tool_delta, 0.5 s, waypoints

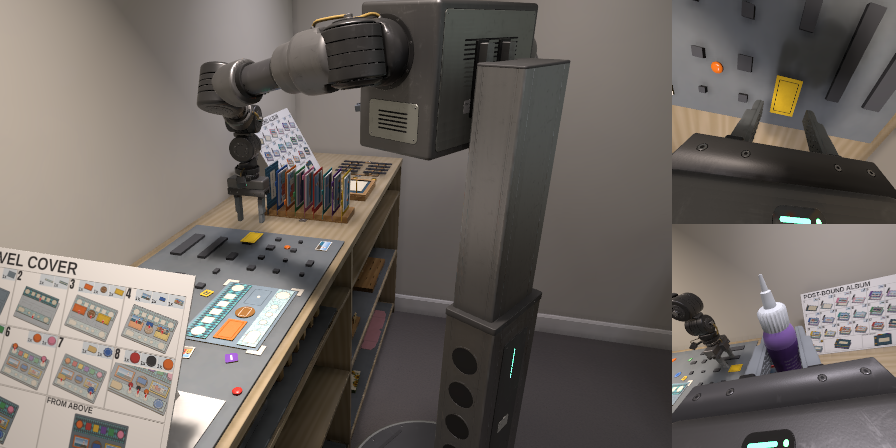R 76 253 1611, -97 14 19, 19 0 98, 32. L -249 525 1335, 1 100 0, -96 1 26, 56. Base. Camera 1467, 0 38 93, 100 0 0

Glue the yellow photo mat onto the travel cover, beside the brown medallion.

R499502500500500500468 L499502555499500501500
